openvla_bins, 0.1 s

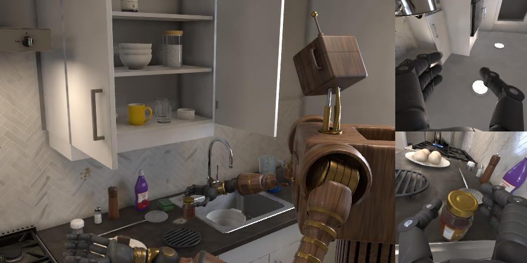R -33 350 2047, -89 23 -40, -46 -53 71, 71, tips 0 -44 145, 23 41 147, 0 45 147, -23 42 146. L -300 289 942, -92 -20 -33, 31 10 -94, 66, tips 0 42 145, 23 -41 146, 0 -41 146, -23 -41 146. Camera 918, 1 -97 -23

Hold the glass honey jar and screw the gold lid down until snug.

129 128 129 125 129 128 153 128 126 128 128 130 128 128 130 128 128 130 128 128 128 128 128 128 128 135 128 128 128 128 128 128 128 128 128 128 128 128
